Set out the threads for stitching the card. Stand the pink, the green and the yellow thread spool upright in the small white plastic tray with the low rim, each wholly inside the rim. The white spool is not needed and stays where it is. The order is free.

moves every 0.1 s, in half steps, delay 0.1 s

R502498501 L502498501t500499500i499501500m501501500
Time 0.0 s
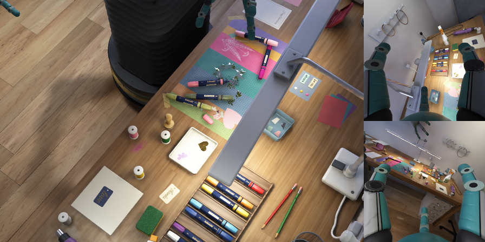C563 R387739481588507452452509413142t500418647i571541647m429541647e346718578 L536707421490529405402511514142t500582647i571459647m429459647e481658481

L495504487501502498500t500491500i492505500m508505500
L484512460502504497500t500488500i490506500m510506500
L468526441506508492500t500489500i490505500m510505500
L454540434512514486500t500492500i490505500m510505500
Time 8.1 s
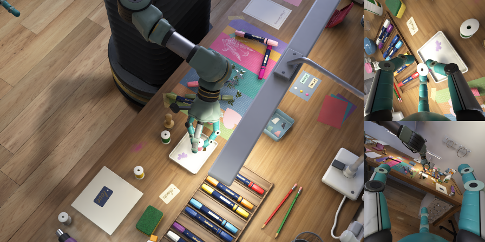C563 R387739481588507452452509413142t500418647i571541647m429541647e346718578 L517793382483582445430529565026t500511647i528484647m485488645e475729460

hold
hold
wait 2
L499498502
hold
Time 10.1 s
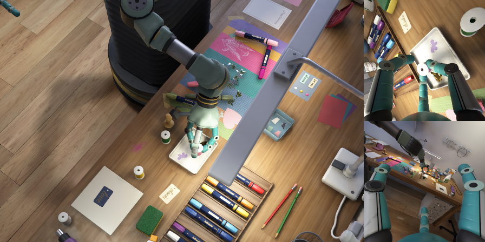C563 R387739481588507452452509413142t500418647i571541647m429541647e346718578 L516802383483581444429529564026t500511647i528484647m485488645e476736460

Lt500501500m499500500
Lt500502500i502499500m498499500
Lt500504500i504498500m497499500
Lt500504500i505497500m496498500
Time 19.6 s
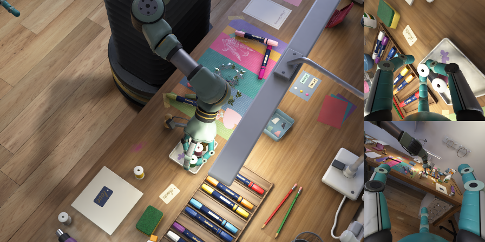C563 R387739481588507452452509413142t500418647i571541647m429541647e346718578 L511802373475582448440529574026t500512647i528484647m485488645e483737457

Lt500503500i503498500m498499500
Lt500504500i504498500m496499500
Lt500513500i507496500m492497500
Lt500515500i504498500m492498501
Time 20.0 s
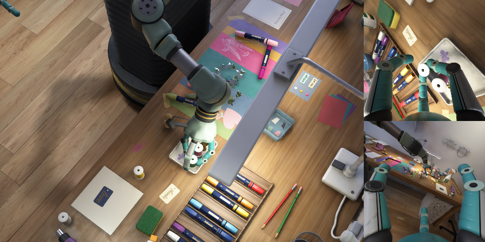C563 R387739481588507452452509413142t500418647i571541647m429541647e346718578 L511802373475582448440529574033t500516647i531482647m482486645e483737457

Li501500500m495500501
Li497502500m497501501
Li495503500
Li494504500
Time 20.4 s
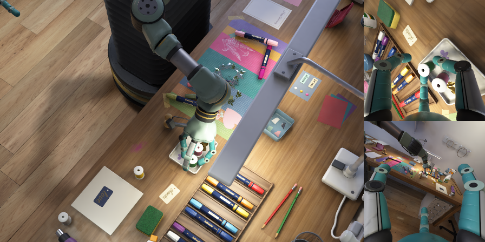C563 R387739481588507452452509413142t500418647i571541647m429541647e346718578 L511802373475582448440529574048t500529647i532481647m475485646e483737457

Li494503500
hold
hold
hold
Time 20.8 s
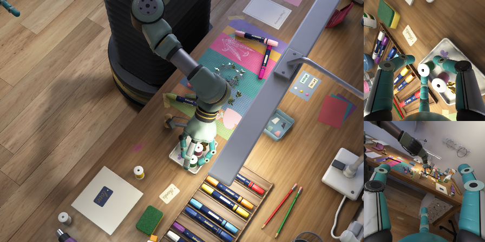C563 R387739481588507452452509413142t500418647i571541647m429541647e346718578 L511802373475582448440529574043t500530647i526485647m475485646e483737457

L500478503t500502500i502499500m497499500
L498458503
L484436501500502500500t500502500
L467430502500506500500m499499500
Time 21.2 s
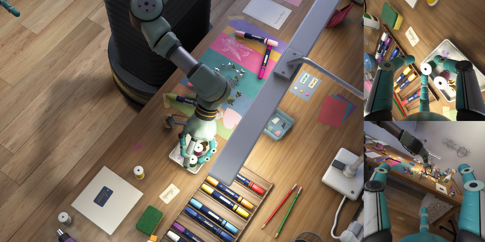C563 R387739481588507452452509413142t500418647i571541647m429541647e346718578 L511797373475582448440529574047t500532647i528484647m473485646e482733457

L432446499499514502500
L400470501496518502500
L382492501496520502500
L381496500496520502500
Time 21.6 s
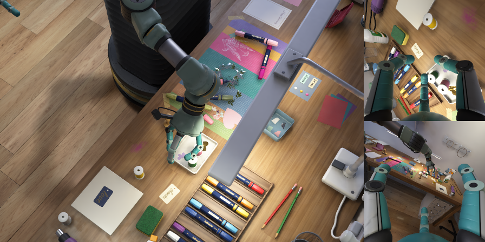C563 R387739481588507452452509413142t500418647i571541647m429541647e346718578 L495790373469581449447530579048t500532647i528484647m472484646e474729460

L395498500499516502500
L416496502499510502500
L448496501499506502500
L477498501
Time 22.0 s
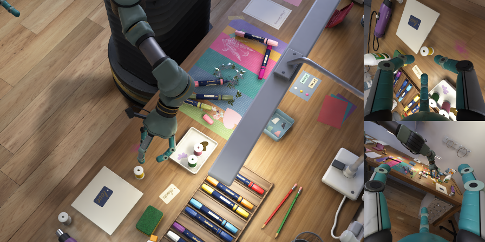C563 R387739481588507452452509413142t500418647i571541647m429541647e346718578 L479790373465580451453530583048t500532647i528484647m472484646e469729464

hold
hold
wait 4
L503496502
hold
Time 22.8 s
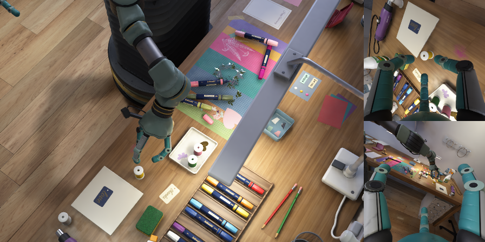C563 R387739481588507452452509413142t500418647i571541647m429541647e346718578 L478790373464580451453530583048t500532647i528484647m472484646e469729464

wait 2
L492514487
L483532471
L477548462
L476552464
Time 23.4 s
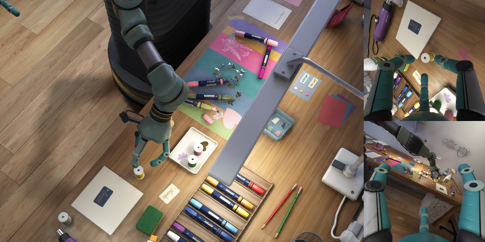C563 R387739481588507452452509413142t500418647i571541647m429541647e346718578 L476795368464580451453530583048t500532647i528484647m472484646e473733462

L482548473
L487540484
L495522494
hold
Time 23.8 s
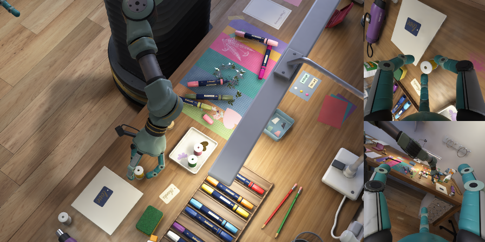C563 R387739481588507452452509413142t500418647i571541647m429541647e346718578 L473803364465580452453530583048t500532647i528484647m472484646e478739460

L502498501
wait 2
Lt500495501m503502501
hold
Lt500495501m506504499
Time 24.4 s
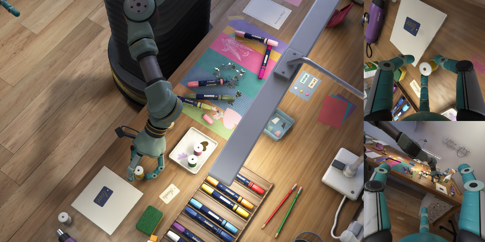C563 R387739481588507452452509413142t500418647i571541647m429541647e346718578 L473803364464580451453530583046t500530647i528484647m473485647e478739460

Lt500493500m507504498
Lt500493500m507504498
Lt500492499m507504498
Lt500491498m506503498
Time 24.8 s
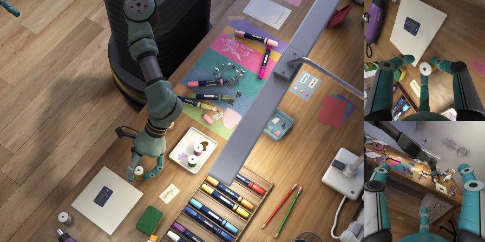C563 R387739481588507452452509413142t500418647i571541647m429541647e346718578 L473803364464580451453530583035t500522648i528484647m481489645e478739460

Lt500491498m506503498
Lt500491497m506503498
Lt500492497m506504497
Lt500491497
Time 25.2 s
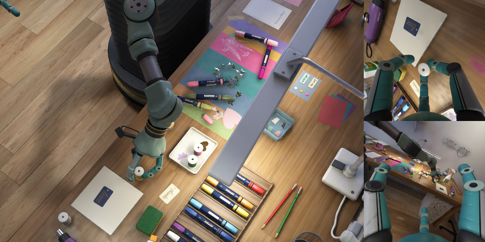C563 R387739481588507452452509413142t500418647i571541647m429541647e346718578 L473803364464580451453530583027t500514646i528484647m485489644e478739460

hold
hold
L502476504m505507497
L505454506500498500500t500494497
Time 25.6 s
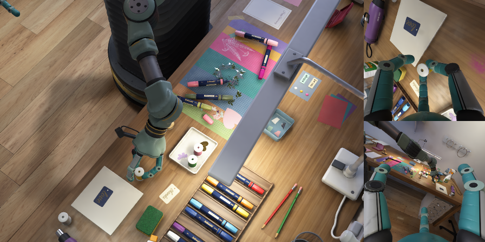C563 R387739481588507452452509413142t500418647i571541647m429541647e346718578 L473803364464580451453530583026t500512646i528484647m485488644e478739460

L519432515500494500500e473454508
L538428529500490500500e464448514
L565442550501484498500
L590466567501476498500
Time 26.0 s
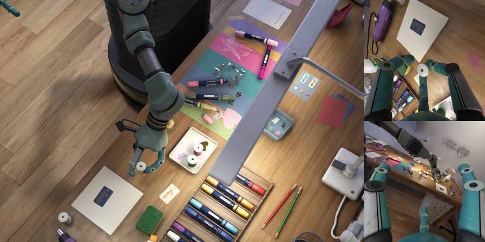C563 R387739481588507452452509413142t500418647i571541647m429541647e346718578 L477792367466580449450530581026t500512646i528484647m485488644e471730462

L603486579503472500500
L606496582503470500500
L606498579504470498500
L602498574504472498500
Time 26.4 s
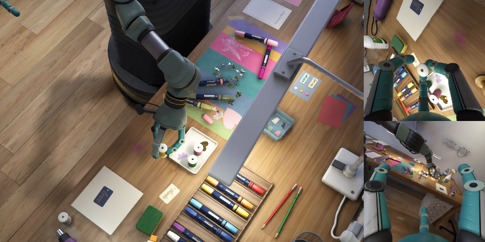C563 R387739481588507452452509413142t500418647i571541647m429541647e346718578 L495790380476580445437530572026t500512646i528484647m485488644e466728466

L587498563503480500500
L573498553501488498500
L546500535501494498500
hold
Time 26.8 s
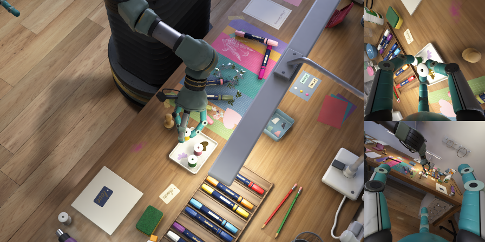C563 R387739481588507452452509413142t500418647i571541647m429541647e346718578 L510790391483581444429530564026t500512646i528484647m485488644e466727466

L507498505
hold
hold
hold
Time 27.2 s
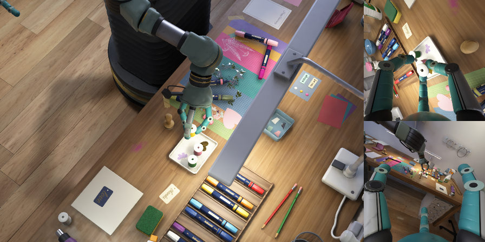C563 R387739481588507452452509413142t500418647i571541647m429541647e346718578 L511790392483581444429530564026t500512646i528484647m485488644e466727466

L502520501499498502500
L502540501500498503500
L502556501
L503550500
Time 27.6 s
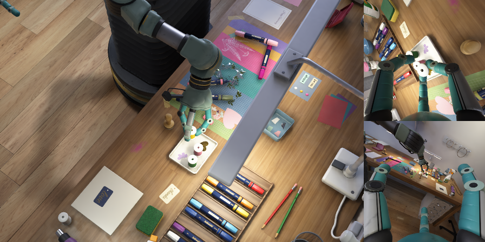C563 R387739481588507452452509413142t500418647i571541647m429541647e346718578 L511796392483581444428529564026t500512646i528484647m485488644e467731465

L502542501
L502530501
hold
L502506501
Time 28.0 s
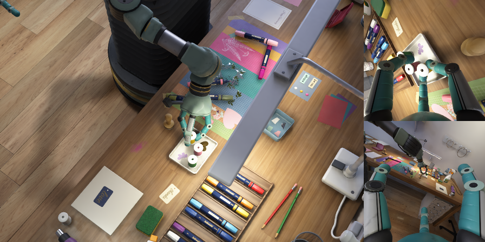C563 R387739481588507452452509413142t500418647i571541647m429541647e346718578 L511802392483581444428529564026t500512646i528484647m485488644e468735466

hold
hold
hold
Lt500496498m504505498
Lt500498499m501502499
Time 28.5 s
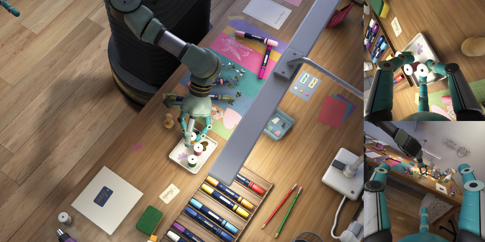C563 R387739481588507452452509413142t500418647i571541647m429541647e346718578 L511803392483581444428529564026t500512646i528484647m485488644e468736466

Lt500501500i501500500m499500500
Lt500502500i502499500m498499500
Lt500503500i504498500m497499500
Lt500504500i504497500m496498500
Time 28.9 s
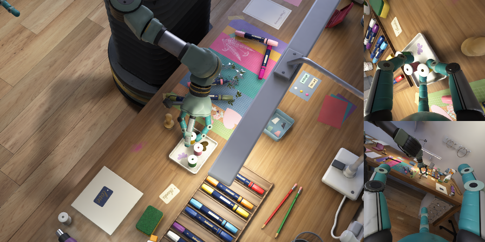C563 R387739481588507452452509413142t500418647i571541647m429541647e346718578 L511803392483581444428529564030t500514646i530483647m483487645e468736466

Lt500515500i505497500m492497501
Li502499500m493499501
Li499501500
Li496502500m498500501
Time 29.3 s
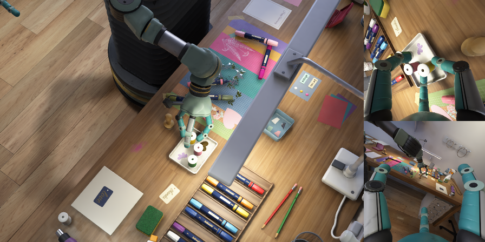C563 R387739481588507452452509413142t500418647i571541647m429541647e346718578 L511803392483581444428529564047t500528646i533481647m476485646e468736466

Li494503500m499500501
Li494504500m499500501
hold
hold
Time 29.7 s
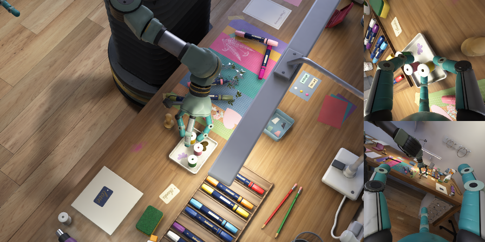C563 R387739481588507452452509413142t500418647i571541647m429541647e346718578 L511803392483581444428529564043t500529646i526485647m475485647e468736466

hold
L500478503
L500458503
L501432506
L504418512
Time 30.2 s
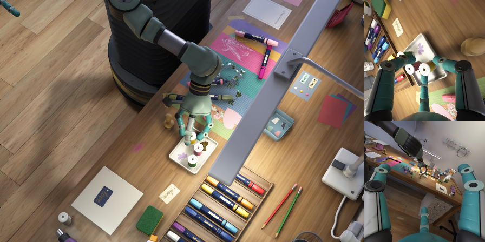C563 R387739481588507452452509413142t500418647i571541647m429541647e346718578 L511799392483581444428529564043t500529646i526485647m474485647e467732466

L504406532
L505402552
L506406572
L507418581
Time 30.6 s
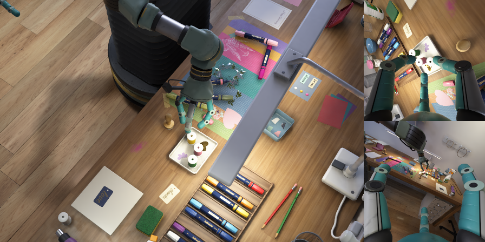C563 R387739481588507452452509413142t500418647i571541647m429541647e346718578 L511782398483581444428529563043t500529646i526485647m474485647e463719468

L507432578
L506446565
L503468541
L503486519
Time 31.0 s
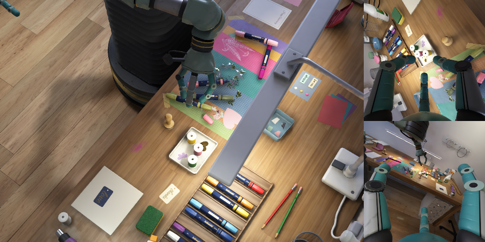C563 R387739482588507452452509413142t500418647i571541647m429541647e346718578 L512771411483581444428529563043t500529646i526485647m474485647e459710471

hold
hold
hold
hold
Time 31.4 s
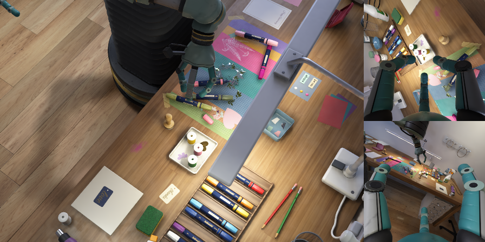C563 R387739481588507452452509413142t500418647i571541647m429541647e346718578 L512770412483581444428529564043t500529646i526485647m474485647e459710471

hold
hold
hold
hold
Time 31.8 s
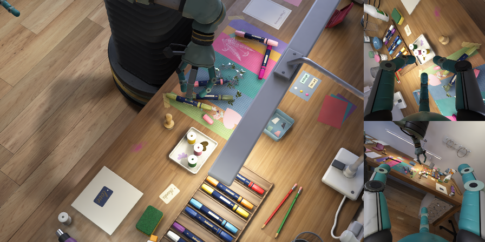C563 R387739481588507452452509413142t500418647i571541647m429541647e346718578 L512770412483581444428529564043t500529646i526485647m474485647e459710471

hold
hold
hold
hold
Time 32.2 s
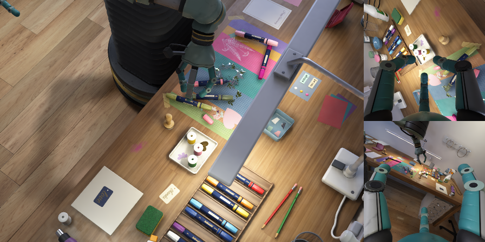C563 R387739481588507452452509413142t500418647i571541647m429541647e346718578 L512770412483581444428529564043t500529646i526485647m474485647e459710471

done
